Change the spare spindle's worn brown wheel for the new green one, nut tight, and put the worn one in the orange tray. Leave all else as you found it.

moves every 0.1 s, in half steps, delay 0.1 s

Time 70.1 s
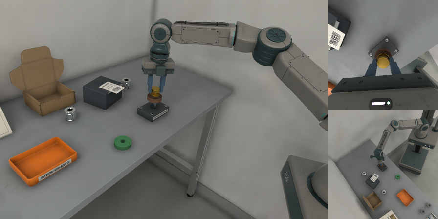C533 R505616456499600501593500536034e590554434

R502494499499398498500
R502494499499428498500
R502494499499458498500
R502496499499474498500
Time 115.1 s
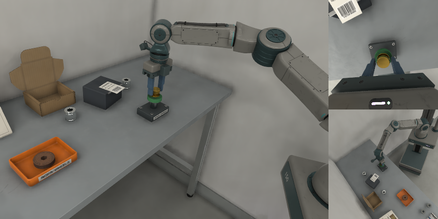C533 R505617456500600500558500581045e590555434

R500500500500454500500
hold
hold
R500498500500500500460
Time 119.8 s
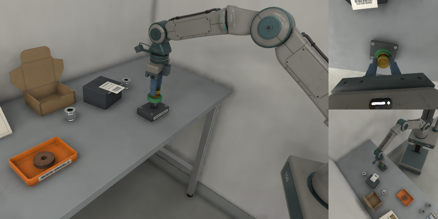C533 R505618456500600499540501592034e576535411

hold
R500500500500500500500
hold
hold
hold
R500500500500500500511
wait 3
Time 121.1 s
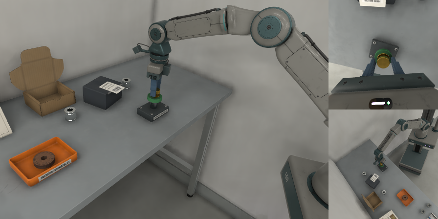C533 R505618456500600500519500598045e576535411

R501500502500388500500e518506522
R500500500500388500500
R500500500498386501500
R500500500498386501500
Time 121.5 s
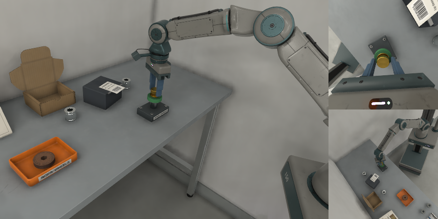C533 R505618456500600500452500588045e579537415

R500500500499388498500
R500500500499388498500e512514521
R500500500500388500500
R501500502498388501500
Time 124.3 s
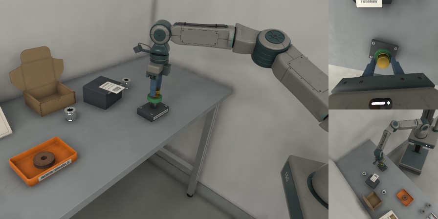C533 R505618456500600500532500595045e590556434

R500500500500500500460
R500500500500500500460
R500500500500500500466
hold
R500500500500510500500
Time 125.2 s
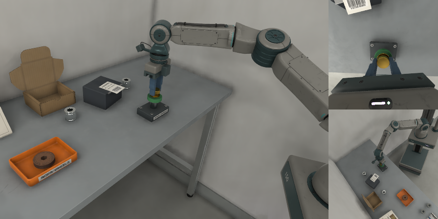C533 R505618456500600499558500581034e590555434

R500500500502610499500
R500500500502610499500
R500500500502610499500e495486491
R500500500502610499500
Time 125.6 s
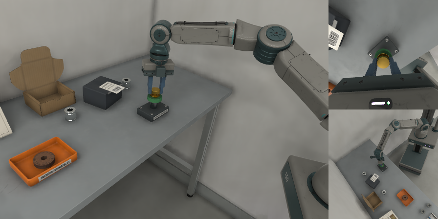C533 R505618456499600499598501518034e589552432

R500500500502610499500
R500500500502610499500e494486489
R500500500502610499500
R500498500500610497500
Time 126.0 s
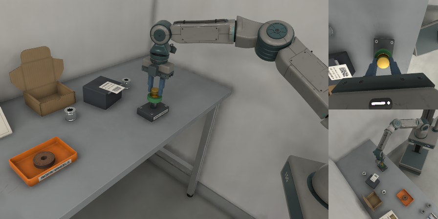C533 R505618456499600500588501452034e588549430

R500498500500610497500
R500498500502610499500e491486486
R500498500502610499500
R500498500500610500500
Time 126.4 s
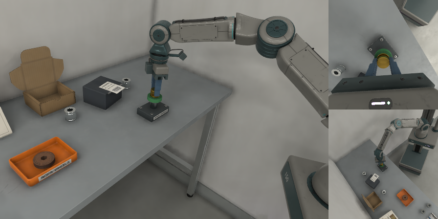C533 R505618456500600500529500404034e587545427

R500498500500610500500
R500498500502610499500e491488486
R500498500502610499500
R500498500502610499500
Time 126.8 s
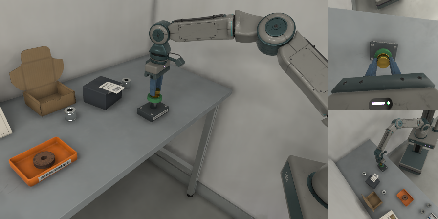C533 R505618456500600500446500416034e585543425

R500498500502610499500
R501498502502610499500
R501498502502610499500e490490485
R501498502502610499500
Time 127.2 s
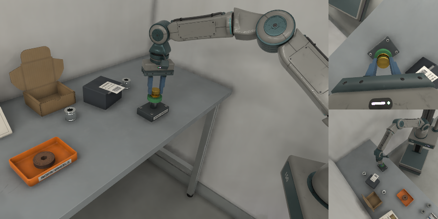C533 R505618456500600499402500478034e583540421

R501498502502610499500
R501498502502610499500
R500498500502610499500e488490482
R500498500503610497500
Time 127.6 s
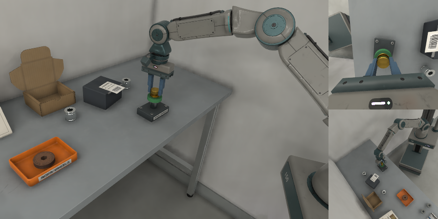C533 R505618456499600499415500553034e581538418

R500498500502610499500
R500498500502606499500
R500498500502592499500e489498486
R501498502502576499500
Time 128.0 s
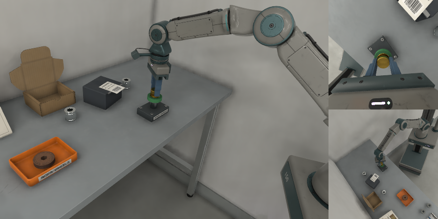C533 R505618456499600500475500597034e578536413

R501498502500560500500
R500498500500546500500
R498498501500528500500
hold
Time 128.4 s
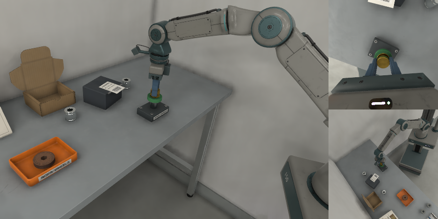C533 R505618456500600500516500599035e577536412

R501498502
hold
R501498502500506500522
hold
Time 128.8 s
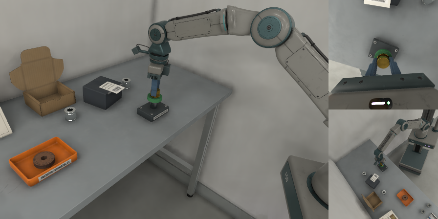C533 R505618456500600500520500598034e576536412

hold
hold
R499496498501502502500
R499484498502502506500
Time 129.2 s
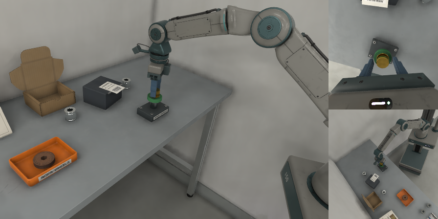C533 R505618456500600500523500597056e576536412

R499466498503504510500
R503446495505510519500
R510438490509512526500
R522442479510514531500
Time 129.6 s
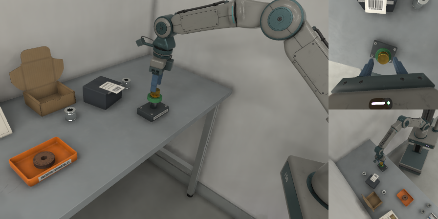C533 R505610456490599503527500596056e580530410

R530454473509514534500e565410444
R534464472509514534500e558418435
R532468473510514531500e553434438
R525476480508510522500e541456456
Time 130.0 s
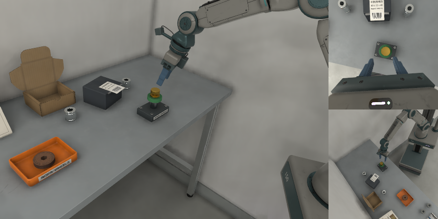C533 R511601451468594512537500593056e593512399

R517484489504506515500e526474471
Re510488487
R503500497
hold
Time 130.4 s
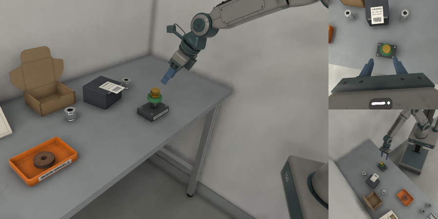C533 R514599448460590516540501592056e599505392

hold
hold
hold
hold
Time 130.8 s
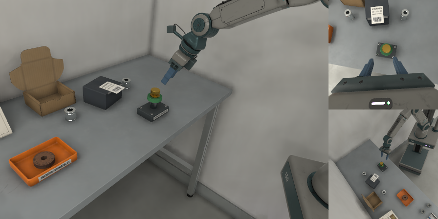C533 R514599448461591516540501592056e599505392

hold
hold
hold
hold
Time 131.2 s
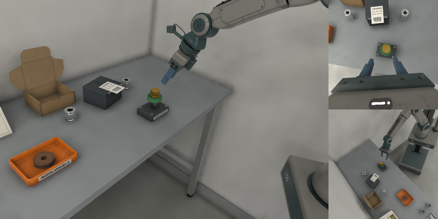C533 R514599448461591516540501592056e599505392

done
